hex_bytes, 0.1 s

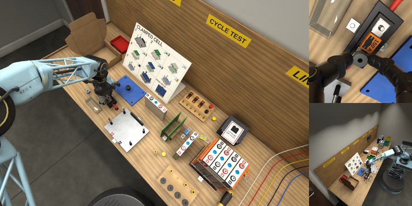R -233 864 470, 0 100 -1, 22 1 97, 23, tips 0 -25 176, 30 100 175, 0 22 178, -30 99 175. Base. Camera 1712, 4 89 45, 100 -4 0

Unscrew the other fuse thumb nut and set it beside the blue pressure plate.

800800800800800800D7B8007EC804800800800800817804800800800800800800
